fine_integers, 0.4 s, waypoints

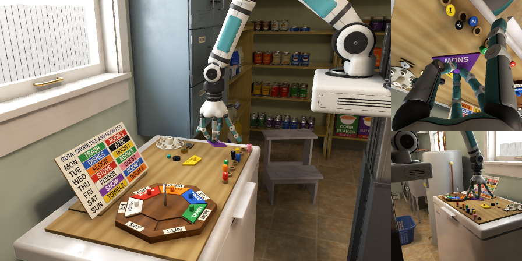R 510 27 114, 0 -1 -100, 28 96 -1, 8, tips 0 -12 146, 95 -31 143, 7 10 147, -7 9 147, -95 -31 143. Base. Camera 162 1226 568, 31 -89 -32, -94 -33 -1
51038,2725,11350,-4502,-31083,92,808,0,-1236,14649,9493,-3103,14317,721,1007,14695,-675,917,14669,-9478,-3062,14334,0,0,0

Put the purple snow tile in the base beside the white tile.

52335,12797,12303,-13002,-28577,6,0,0,-119,14003,9956,-3247,13961,125,205,14167,-102,124,14169,-9943,-3209,13981,1,-2,1
